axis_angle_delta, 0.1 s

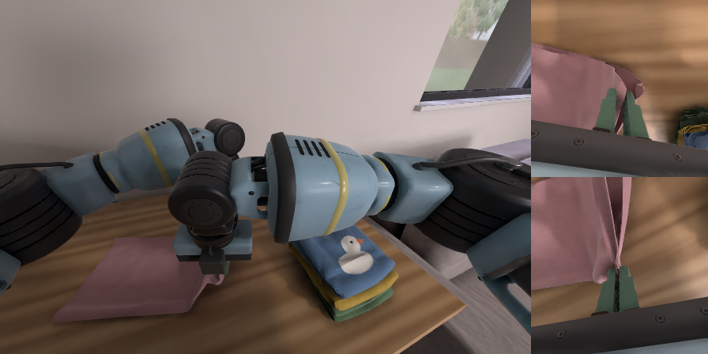R 459 85 859, 17 8 -98, 7 -100 -7, 3. L 614 89 858, -5 0 -100, 7 -100 0, 11. Base. Head 0 30. Camera 249 0 1181, 87 0 -50, 0 -100 0

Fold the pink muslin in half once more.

right position: 0.3 1.9 1.8; rotation: 0.95 -0.03 0.31 1.8; gripper: 0.1
left position: 0.3 2.0 1.8; rotation: 0.78 0.41 0.47 0.1; gripper: 0.6
base: 0.0 0.0 0.0
